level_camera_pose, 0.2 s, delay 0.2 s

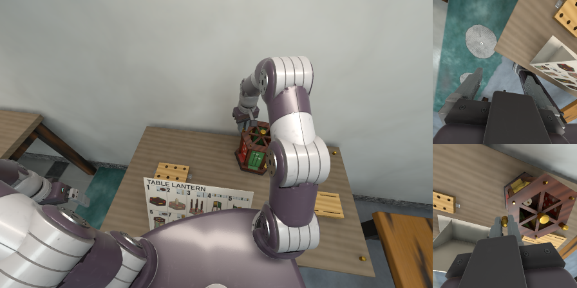R 118 643 525, -1 100 1, 93 1 36, 16. L -480 611 173, 1 100 -1, 98 -1 21, 94. Base. Camera 922, 0 83 56, 100 0 0
R530661381499600501593501536016 L380653293501600499598499521094 B500500500

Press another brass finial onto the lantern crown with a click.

R534663387500600502596500526000
